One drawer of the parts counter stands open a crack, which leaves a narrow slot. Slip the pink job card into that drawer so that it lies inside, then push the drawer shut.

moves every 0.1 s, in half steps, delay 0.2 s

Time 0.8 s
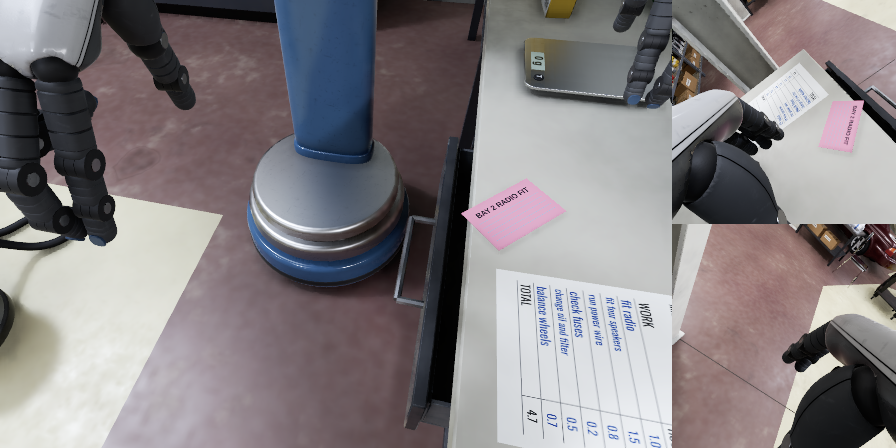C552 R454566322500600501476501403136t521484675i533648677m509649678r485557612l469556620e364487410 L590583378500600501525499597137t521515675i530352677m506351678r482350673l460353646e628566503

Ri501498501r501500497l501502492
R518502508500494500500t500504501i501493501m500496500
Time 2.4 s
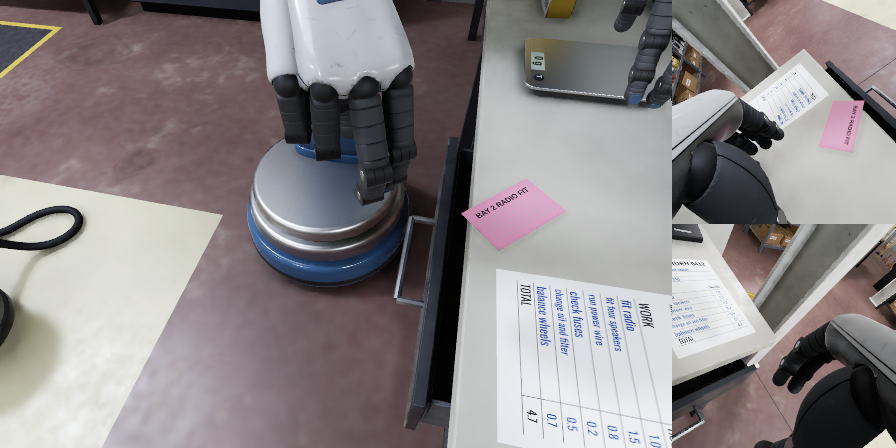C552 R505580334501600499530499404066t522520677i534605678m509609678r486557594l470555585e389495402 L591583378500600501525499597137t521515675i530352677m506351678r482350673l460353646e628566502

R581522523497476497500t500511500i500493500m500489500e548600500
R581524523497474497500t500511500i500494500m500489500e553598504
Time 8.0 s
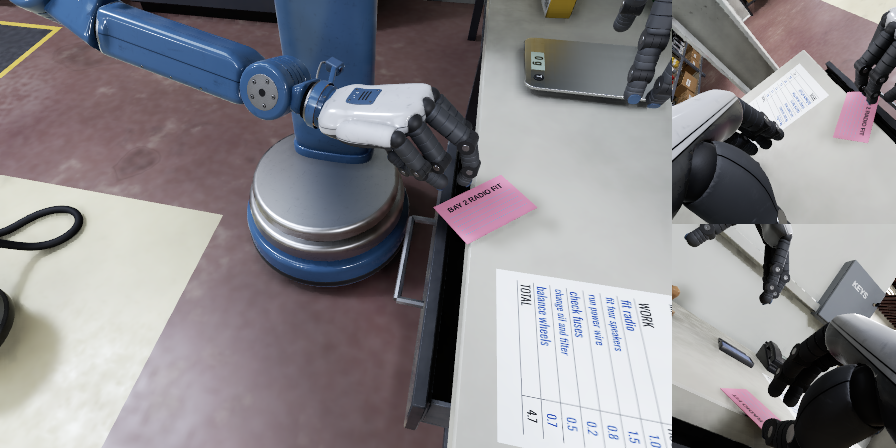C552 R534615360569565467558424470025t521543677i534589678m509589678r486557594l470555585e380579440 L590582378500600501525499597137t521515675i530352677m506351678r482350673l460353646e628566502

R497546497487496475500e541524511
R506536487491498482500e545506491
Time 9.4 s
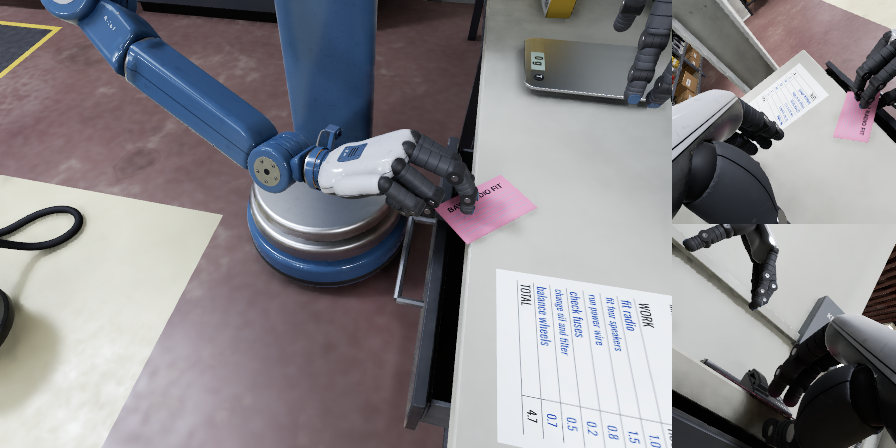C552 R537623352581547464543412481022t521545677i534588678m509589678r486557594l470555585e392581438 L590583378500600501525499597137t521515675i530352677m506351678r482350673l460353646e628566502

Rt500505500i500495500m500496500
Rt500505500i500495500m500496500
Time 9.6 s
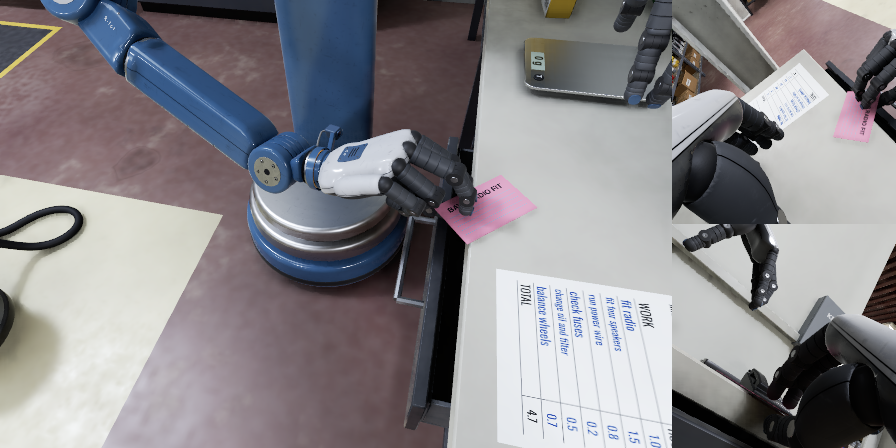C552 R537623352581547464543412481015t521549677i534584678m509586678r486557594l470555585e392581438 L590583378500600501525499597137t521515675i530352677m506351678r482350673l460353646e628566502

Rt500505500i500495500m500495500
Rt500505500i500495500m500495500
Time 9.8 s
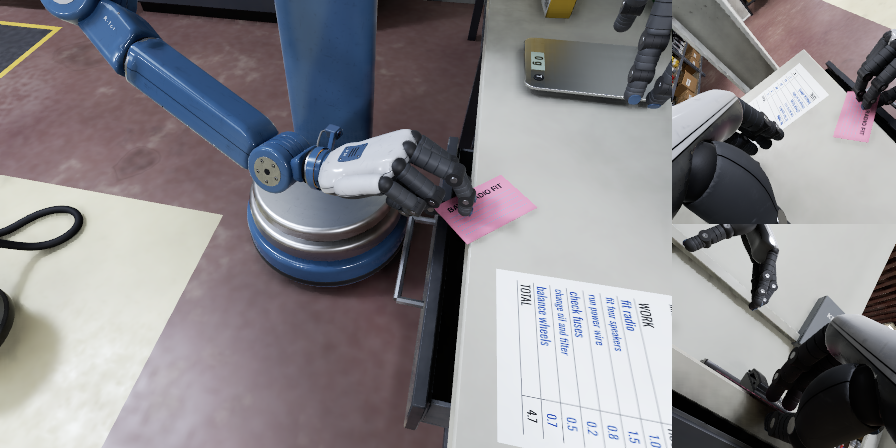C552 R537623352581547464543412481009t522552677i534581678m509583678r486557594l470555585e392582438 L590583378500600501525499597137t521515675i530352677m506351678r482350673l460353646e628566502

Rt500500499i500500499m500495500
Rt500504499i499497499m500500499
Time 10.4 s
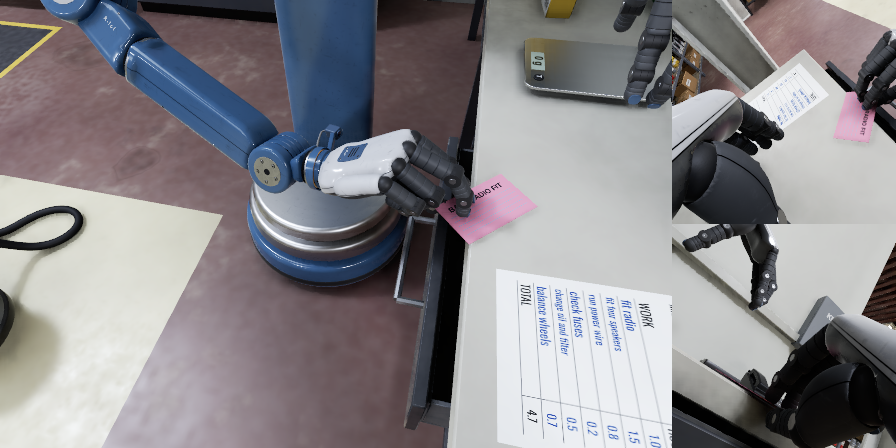C552 R537623352581547464542411481002t521556677i534579679m509579677r486557591l470556583e392582438 L590583378500600501525499597137t521515675i530352677m506351678r482350673l460353646e628566502

Rr500500496l501501496
Rr500501496
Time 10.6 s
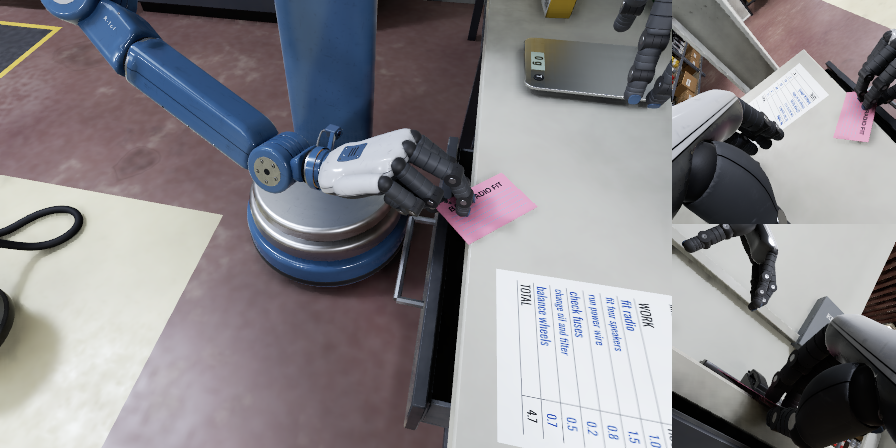C552 R537623352581546464542411481001t521557676i534579679m509579677r486557590l470556581e392582438 L590583378500600501525499597137t521515675i530352677m506351678r482350673l460353646e628566502

Rr500501496l500501497
R497496503r499501496l500501497
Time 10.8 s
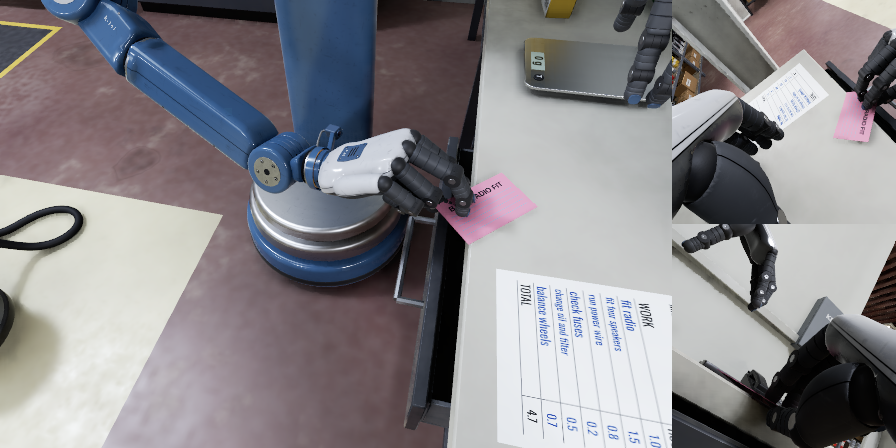C552 R537623352581546464542411481001t521557676i534579679m508579677r486557586l470557578e392582438 L590583378500600501525499597137t521515675i530352677m506351678r482350673l460353646e628566502

R492478504501498503500
R488458505503496503500t501514495i498490496r499501497l500501497
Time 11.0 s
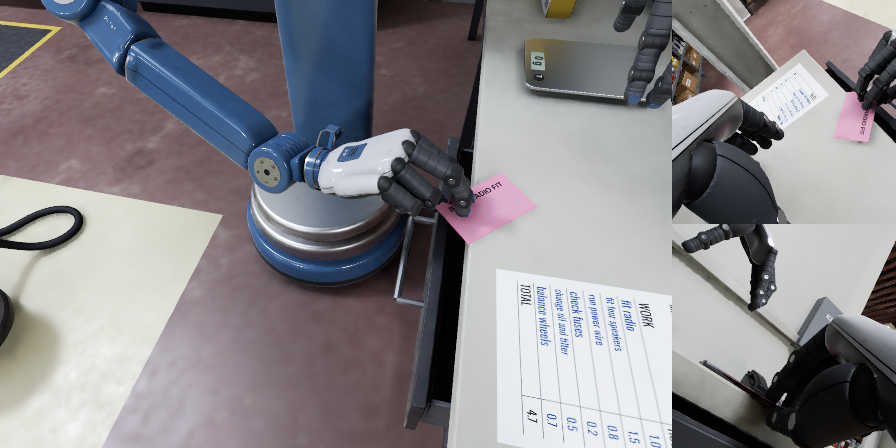C552 R537623352581546464542411481001t521557676i534579679m508579677r486558584l470557576e392582438 L590583378500600501525499597137t521515675i530352677m506351678r482350673l460353646e628566502

R486448506503496503500
R485446508503492503500
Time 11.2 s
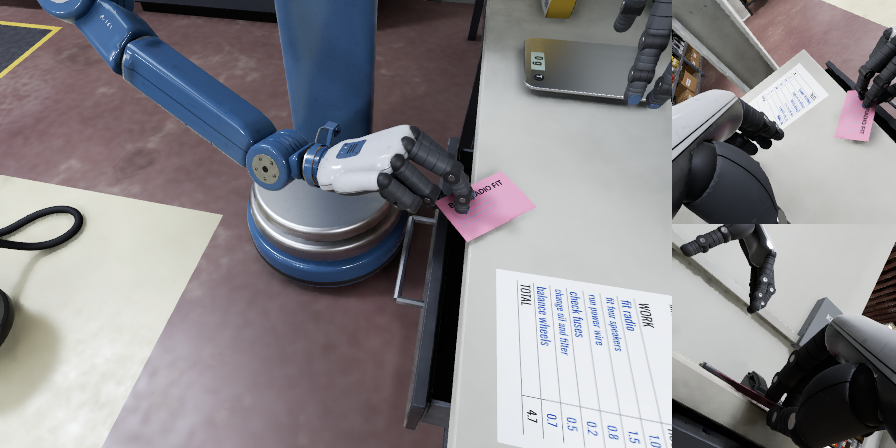C552 R537620353581547465542412481000t522557676i534578679m508578677r486558583l470558575e391581438 L590583378500600501525499597137t521515675i530352677m506351678r482350673l460353646e628566502

R479450508507486504500r500502498l500501499
R470456507513480506500
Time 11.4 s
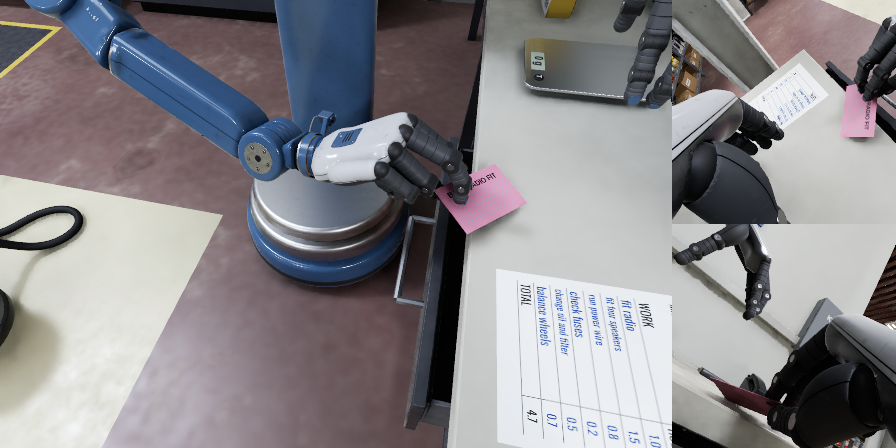C552 R535616353581548467544412480000t521558676i534577678m508578677r486558581l469558573e387578436 L590583378500600501525499597137t521515675i530352677m506351678r482350673l460353646e628566502

R463474509518474508500
R461486511520468509500
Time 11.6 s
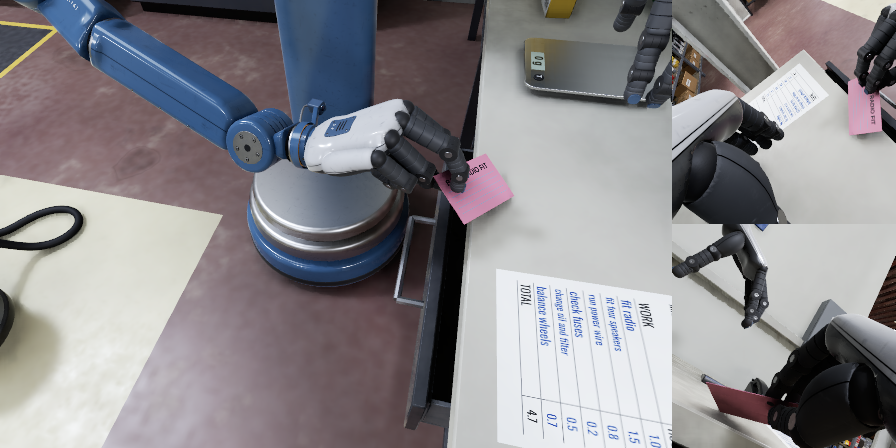C552 R533611354582550472546414480000t521559676i534577678m508578677r486559580l469559573e382573432 L590583378500600501525499597137t521515675i530352677m506351678r482350673l460353646e628566502

R462496509522466509500e512378422
R468504507522466509500e534394431
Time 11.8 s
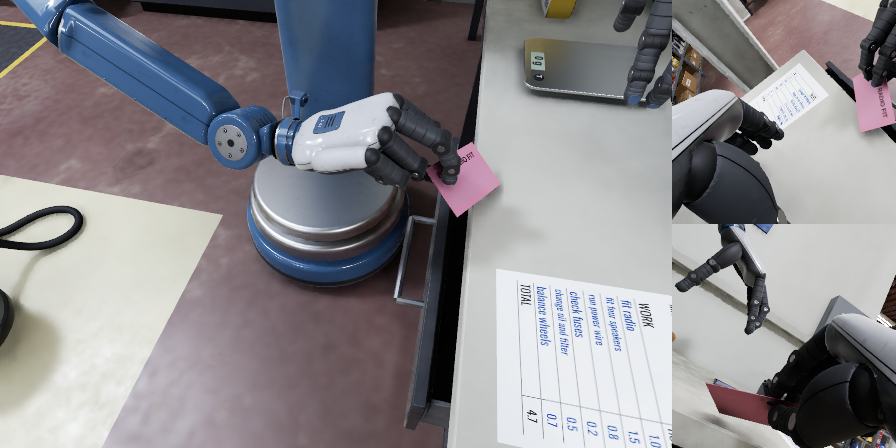C552 R529609356582554484551416479000t521559676i534577678m508578677r486560579l469559572e378563426 L590583378500600501525499597137t521515675i530352677m506351678r482350673l460353646e628566502

R482518503520468509500
R496534501518472510500
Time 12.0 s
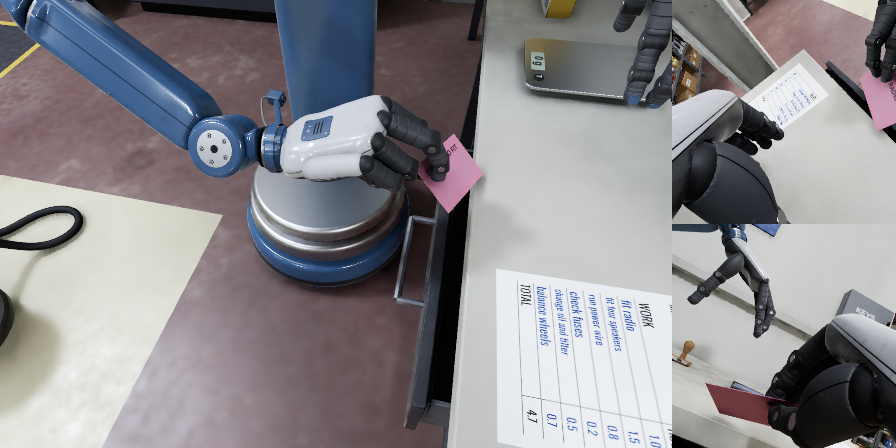C552 R526609357582557498555419478000t521559676i534577678m508578677r486560579l469559572e378552419 L590583378500600501525499597137t521515675i530352677m506351678r482350673l460353646e628566502

R504540499516474509500
R509538499514478509500
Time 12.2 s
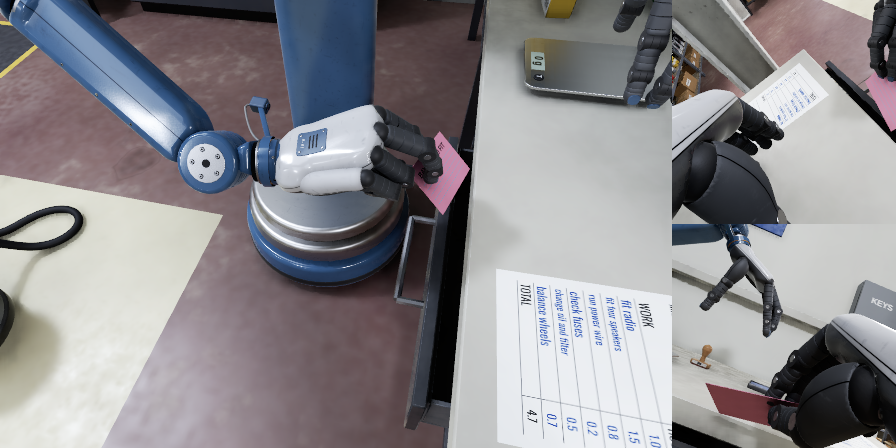C552 R524613358580559513560423479000t521559676i534577678m508578677r486560579l469559572e386543412 L590583378500600501525499597137t521515675i530352677m506351678r482350673l460353646e628566502

R506522500e558510495
hold
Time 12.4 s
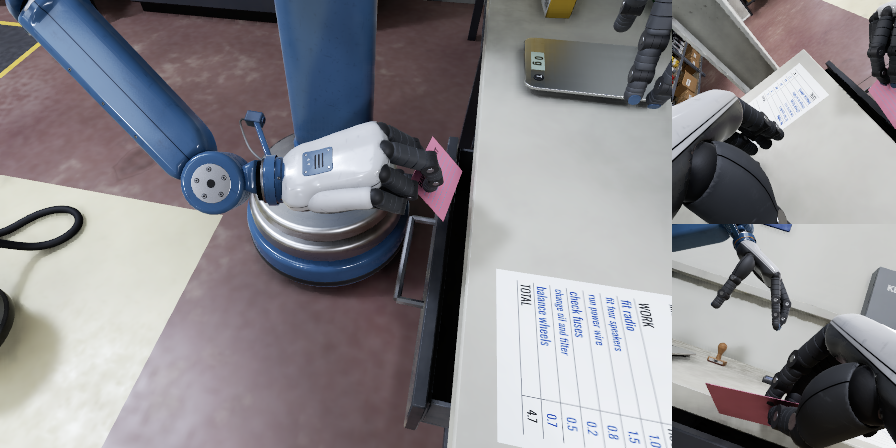C552 R524617358578560521563425480000t521559676i534577678m508578677r486560579l469559572e391542411 L590583378500600501525499597137t521515675i530352677m506351678r482350673l460353646e628566502

Rt502511497r500501500 L496496505
hold
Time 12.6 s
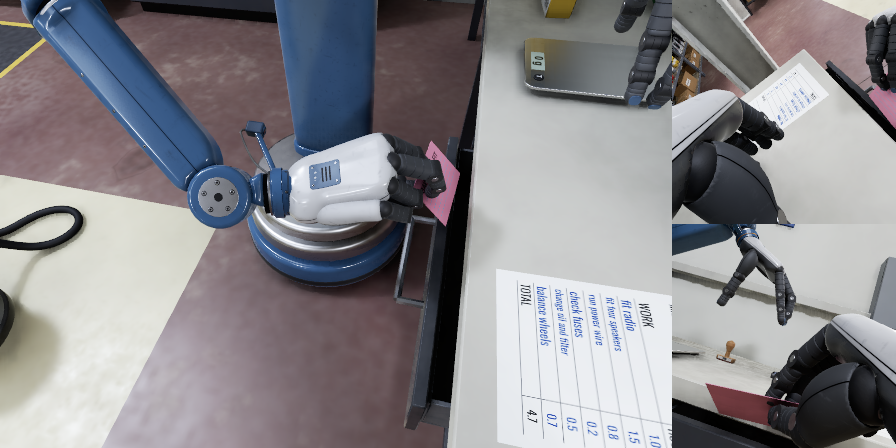C552 R525619358576560524565426480000t521559676i534577678m508578677r486560579l469559572e397543410 L591583378500600501525499597137t521515675i530352677m506351678r482350673l460353646e628566502

hold
hold
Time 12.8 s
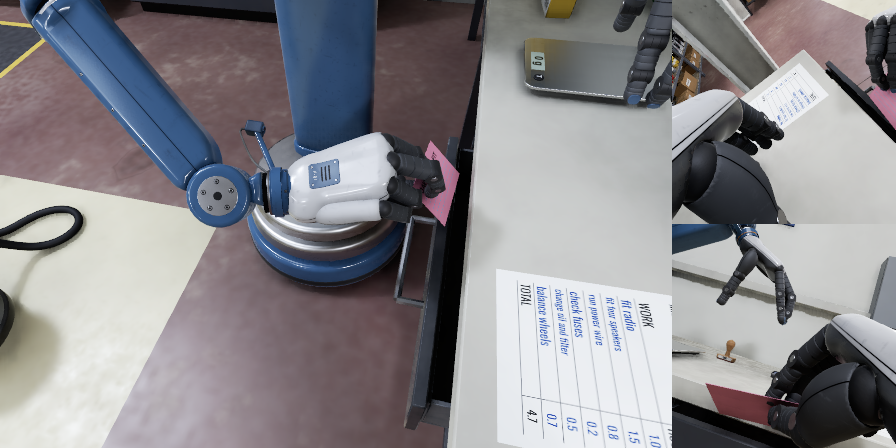C552 R525619358576561524565427481000t521559676i534577678m508578677r486560580l469559572e397543410 L590582378500600501525499597137t521515675i530352677m506351678r482350673l460353646e628566502

R501496504
R498496506
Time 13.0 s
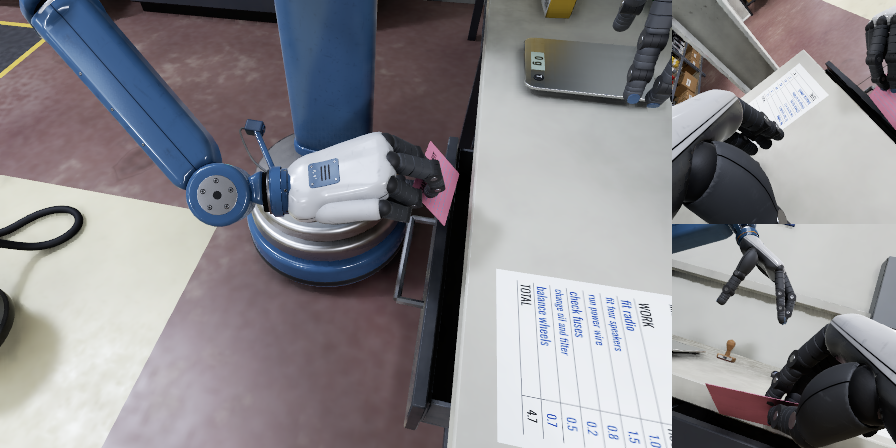C552 R525619358576561524565427481000t521559676i534577678m508578677r486561580l469559572e397543410 L590583378500600501525499597137t521515675i530352677m506351678r482350673l460353646e628566502

R498496506
hold
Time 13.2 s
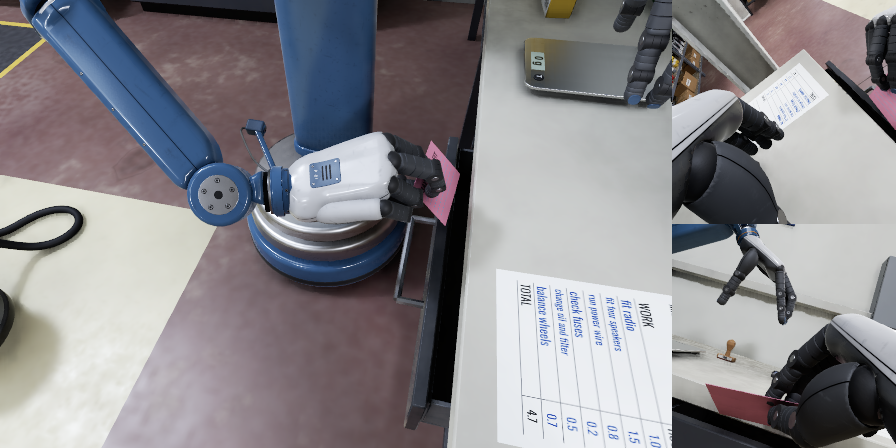C552 R525619359576561524565427481000t521559676i534577678m508578677r486561580l469559572e396543410 L590583378500600501525499597137t521515675i530352677m506351678r482350673l460353646e628566502

hold
R499498502
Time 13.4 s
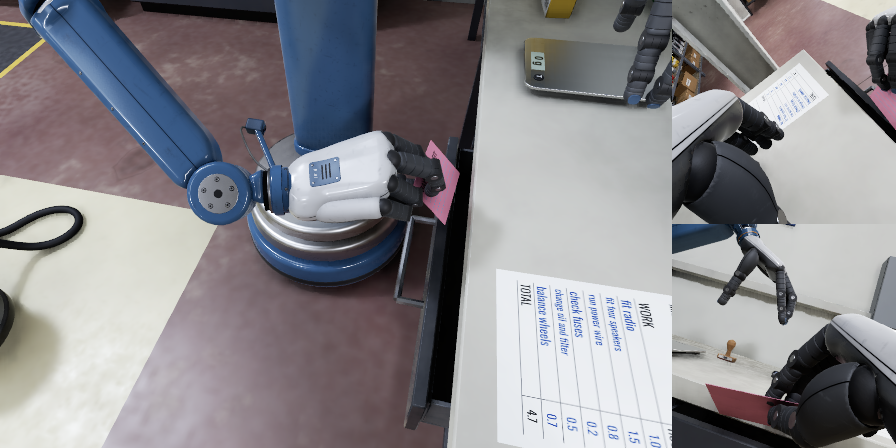C552 R525619359576561524565427481000t521559676i534577678m508578677r486561580l469559572e396543410 L590583378500600501525499597137t521515675i530352677m506351678r482350673l460353646e628566502

R506504500502500507500
R515510498505500512500e526498496
R520514498503500509500e530514503
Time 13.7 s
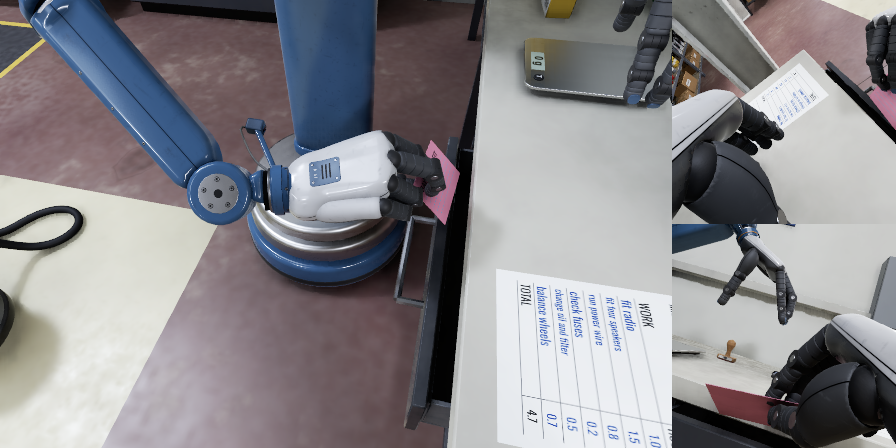C552 R525619359576561524565427481000t521559676i534577678m508578677r486561580l469559572e396543410 L590583378500600501525499597137t521515675i530352677m506351678r482350673l460353646e628566502

R518518497e531530510
R518518497e536532511
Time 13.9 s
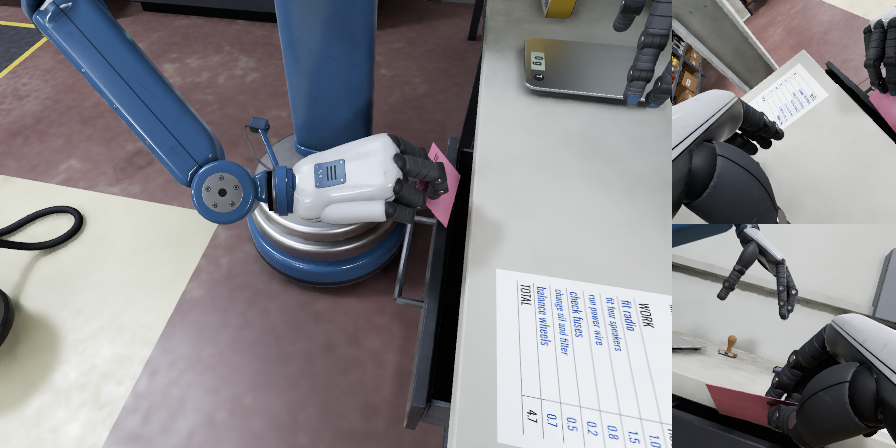C552 R527621358572564526569430479000t521559676i534577678m508578677r486561580l469559572e400543410 L590583378500600501525499597137t521515675i530352677m506351678r482350673l460353646e628566502

R520518498
R520518498
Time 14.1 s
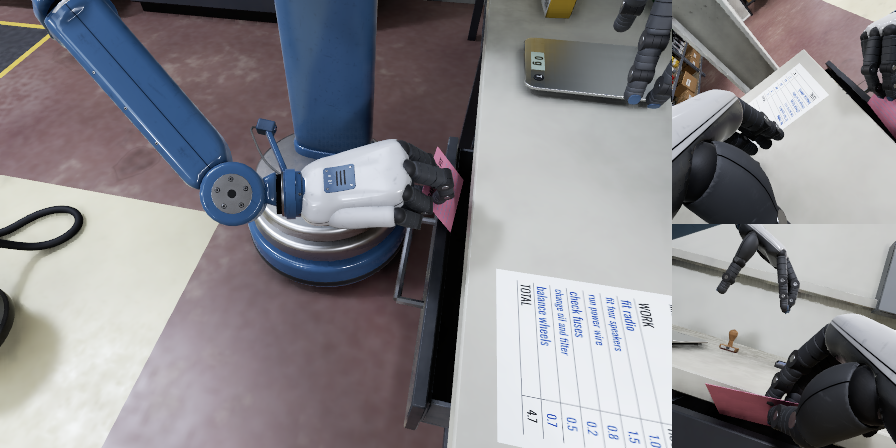C552 R529622358572565526569431479000t521559676i534577678m508578677r486561580l469559572e401545410 L590583378500600501525499597137t521515675i530352677m506351678r482350673l460353646e628566502

R519518500
R511510499t502510496m500493496
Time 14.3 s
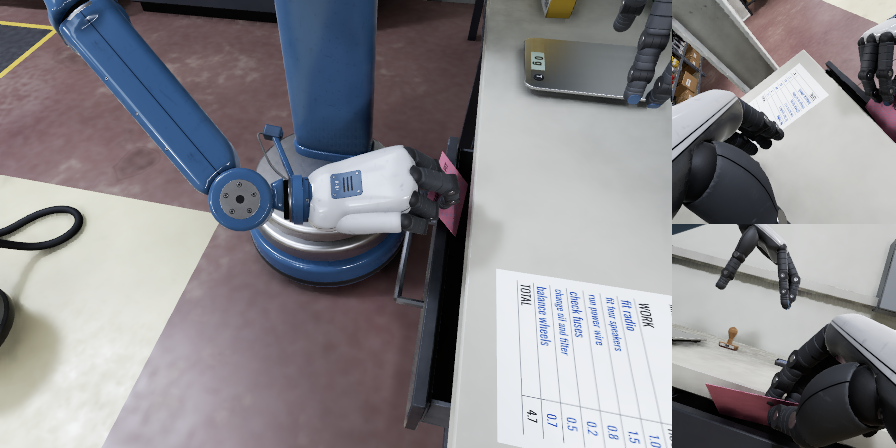C552 R531625357572564526569431479000t521559676i534577678m508578677r486561580l469559572e404548411 L590582378500600501525499597137t521515675i530352677m506351678r482350673l460353646e628566502

hold
R497496501
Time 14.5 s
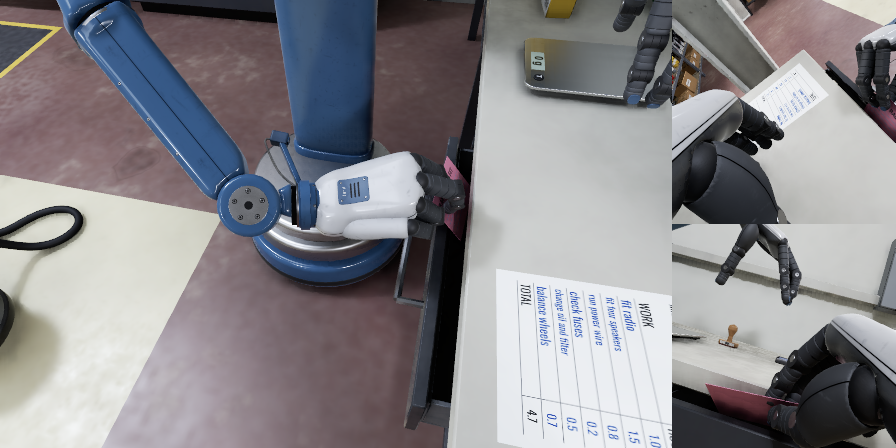C552 R533627357572564526569431479000t521559676i534577678m508578677r486561580l469559572e408550412 L590583378500600501525499597137t521515675i530352677m506351678r482350673l460353646e628566502

hold
hold
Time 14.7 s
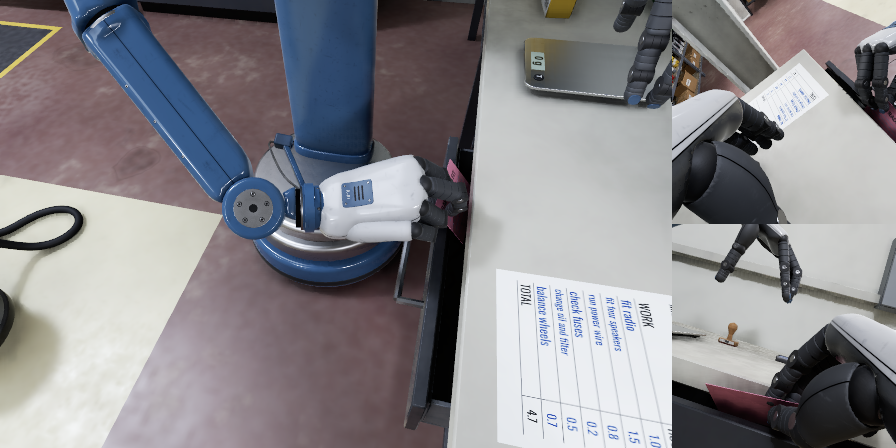C552 R534628357572564526569431479000t521559676i534577678m509578677r486561580l469559572e409550412 L590583378500600501525499597137t521515675i530352677m506351678r482350673l460353646e628566502

hold
hold
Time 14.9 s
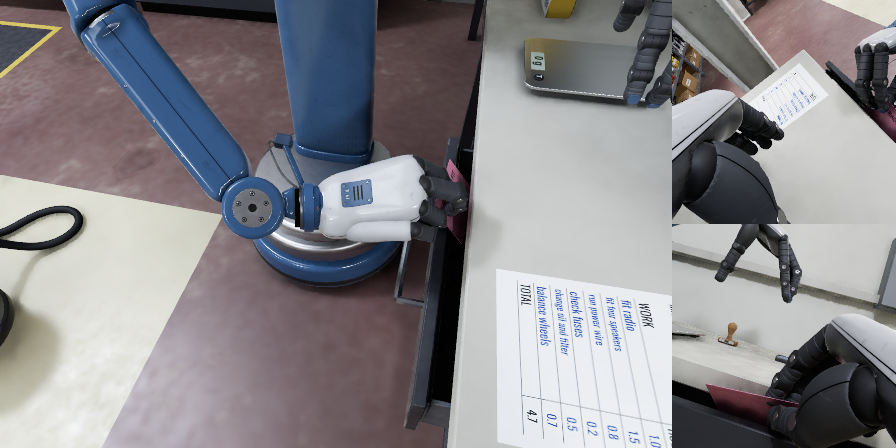C552 R533628356572565526569431479000t521559676i534577678m509578677r486561580l469559572e409550412 L590583378500600501525499597137t521515675i530352677m506351678r482350673l460353646e628566502

R497496503
hold
hold
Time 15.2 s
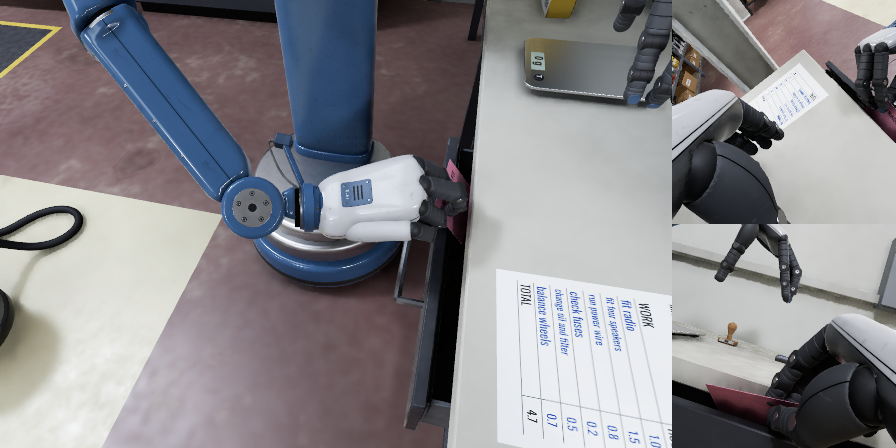C552 R533628356572565525569431479000t521559676i534577678m509578677r486561580l469559572e409550412 L590583378500600501525499597137t521515675i530352677m506351678r482350673l460353646e628566502

hold
Rt501508498i499494498m500495498
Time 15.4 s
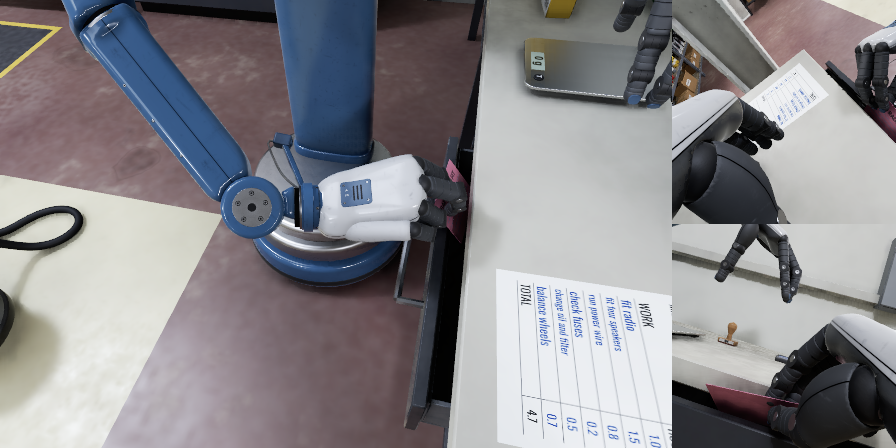C552 R533627356572565525569431479000t521559676i534577678m509578677r486561580l469559572e409550412 L590583378500600501525499597137t521515675i530352677m506351678r482350673l460353646e628566502

Rt500503499i500498499m500498499
Rt500499500i500501500m500501500
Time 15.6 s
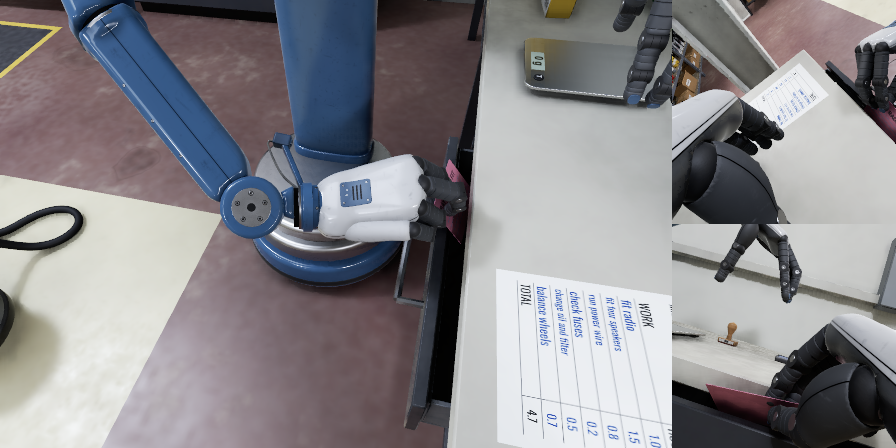C552 R533627356572565525569431479000t521559676i534577678m509578677r486561580l469559572e409550412 L590583378500600501525499597137t521515675i530352677m506351678r482350673l460353646e628566502

hold
Rt500499500i500501500m500501500
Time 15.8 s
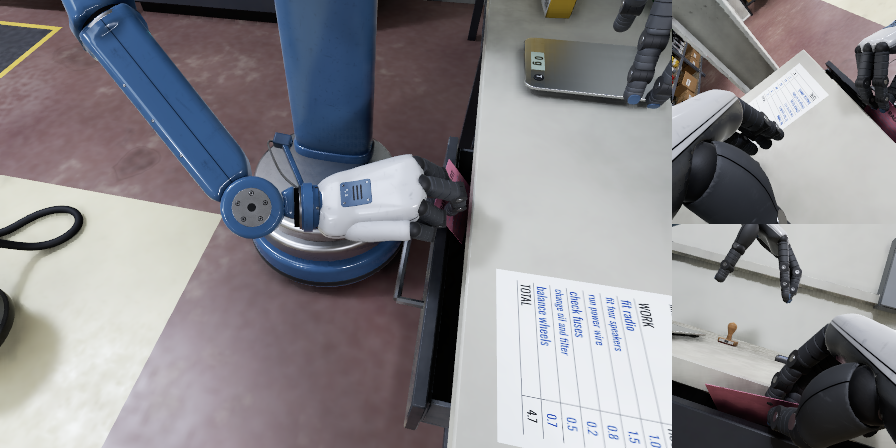C552 R533627356572565525569431479000t521558676i534577678m509579677r486561580l469559572e409550412 L590583378500600501525499597137t521515675i530352677m506351678r482350673l460353646e628566502

Ri500501500
Rt500497500i500503500m500503500
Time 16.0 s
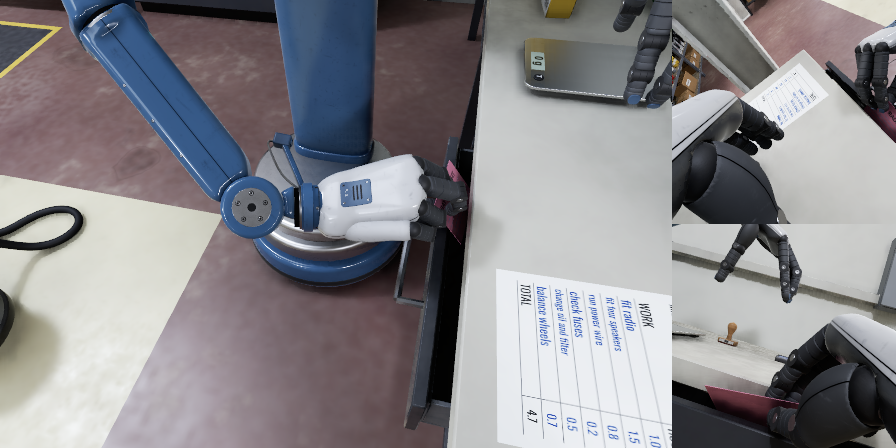C552 R533627356572565525569431479001t521557676i534578678m509579677r486561580l469559572e409550412 L590583378500600501525499597137t521515675i530352677m506351678r482350673l460353646e628566502

Rt500496500i500503500m500503500
Ri500503500r500499502l500499502
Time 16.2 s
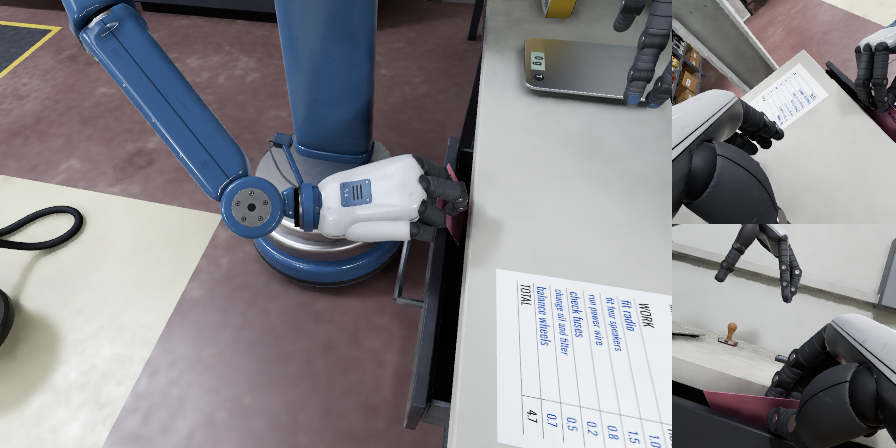C552 R533627356572565525569431479002t521556676i534579678m509580677r486561580l469559572e409550412 L590583378500600501525499597137t521515675i530352677m506351678r482350673l460353646e628566502

Rt500497500i500502500r500496505l500500504
Rt501497500r500498508l500499505
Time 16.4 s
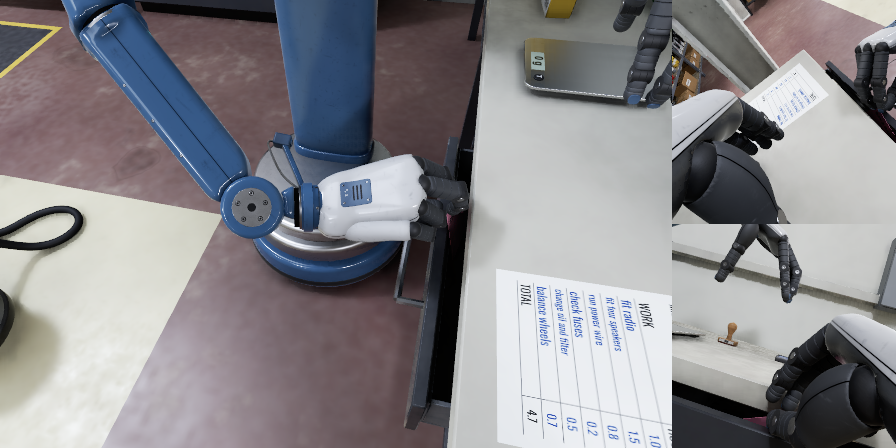C552 R533627356572565525569431479008t521553676i534582678m509583677r486560580l469559573e409550412 L590583378500600501525499597137t521515675i530352677m506351678r482350673l460353646e628566502

Ri500501500l501497508
Rt500498501r500500503
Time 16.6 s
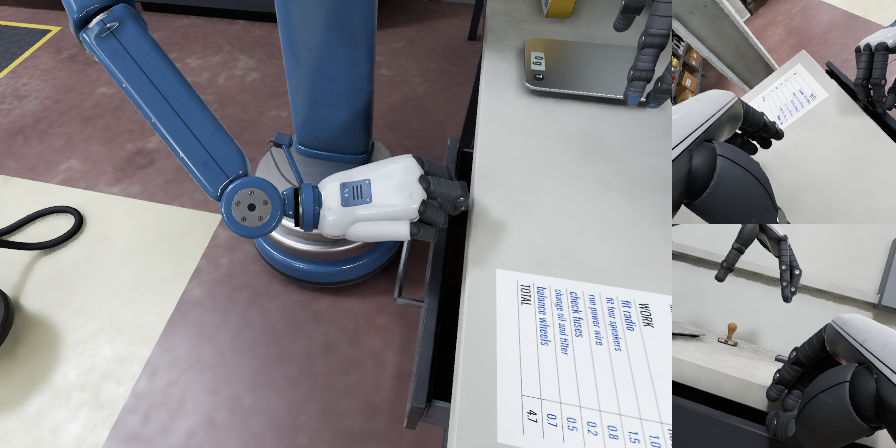C552 R533627356572565525569431479010t521552676i534583678m509583677r486558583l468559575e409550412 L590583378500600501525499597137t521515675i530352677m506351678r482350673l460353646e628566502

Rm500501501r500500503l501499503
Rr500500503l501500502
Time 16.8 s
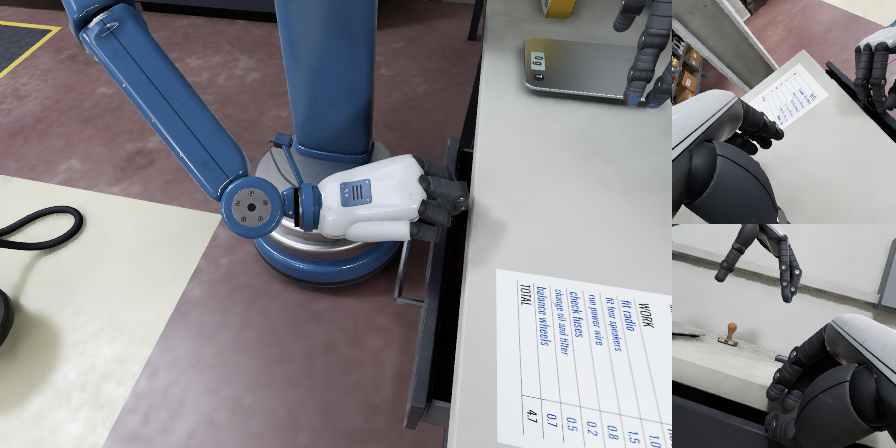C552 R533627356572565525569431479011t521550676i534583678m509583677r486558588l469557580e409550412 L590583378500600501525499597137t521515675i530352677m506351678r482350673l460353646e628566502

R494496505498500499500r500500503l501500502
R469496513490508497500r500500503
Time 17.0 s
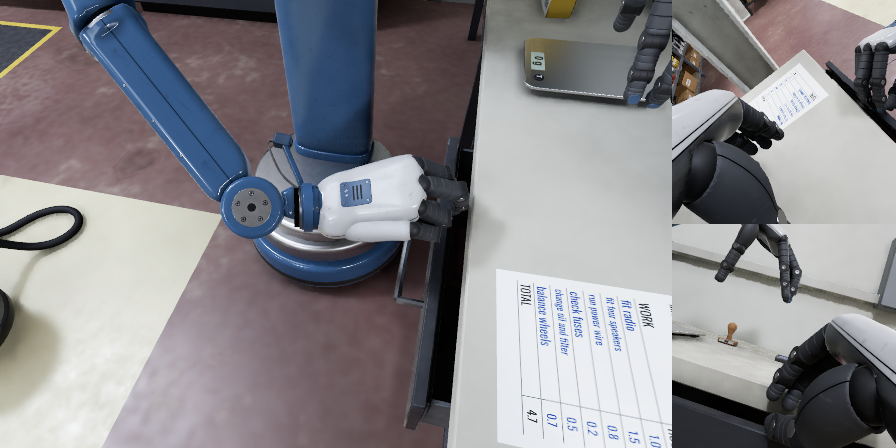C552 R533627356572565525569431479013t521549677i534583678m509583678r486558589l469556582e409550412 L590583378500600501525499597137t521515675i530352677m506351678r482350673l460353646e628566502

R441496521483514495500r500500503l500499501e398504512
R420508527479518493500r500499502e386510521
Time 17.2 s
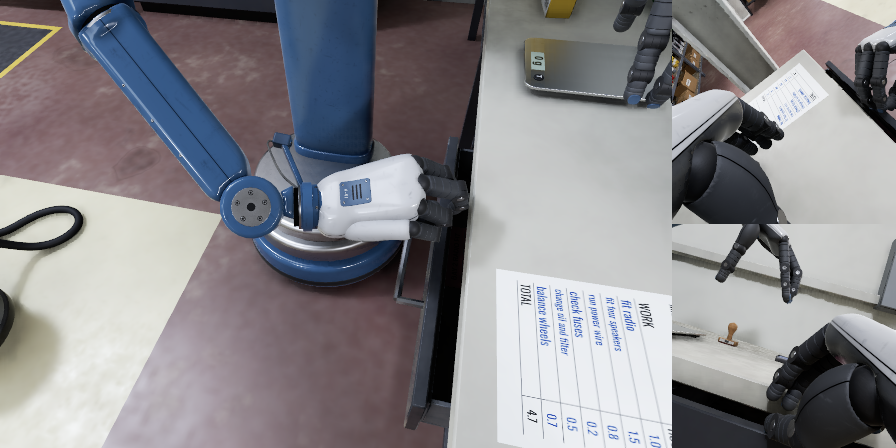C552 R533627357572565524569431480013t521549677i534583678m509584678r486558591l470556584e408550412 L590583378500600501525499597137t521515675i530352677m506351678r482350673l460353646e628566502

R423522530478520491500e407520529
R432544529478520489500e434536538
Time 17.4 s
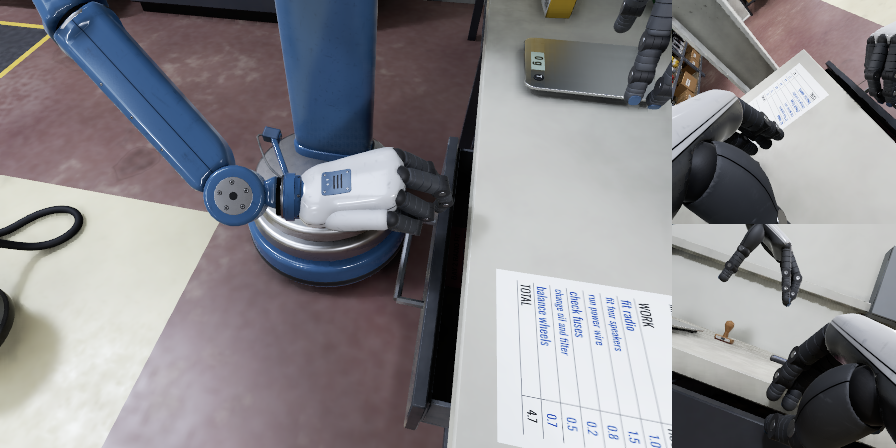C552 R526627358574565515567428480013t521549677i534583678m509584678r486558593l470555584e397550413 L590583378500600501525499597137t521515675i530352677m506351678r482350673l460353646e628566502

R444558524480520490500e456556545
R463568518482516492500
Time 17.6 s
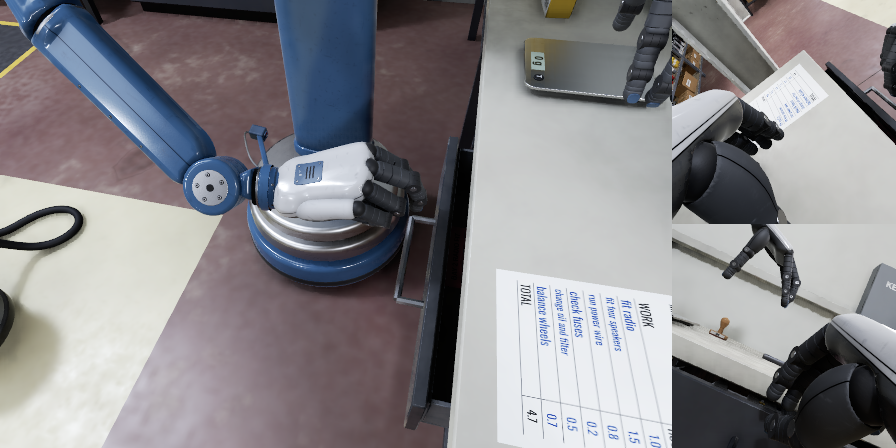C552 R518630361577564504563425482013t521549677i534583678m509584678r486557594l469555584e385551416 L590582378500600501525499597137t521515675i530352677m506351678r482350673l460353646e628566502

R481572513483514493500
R495574509485512493500
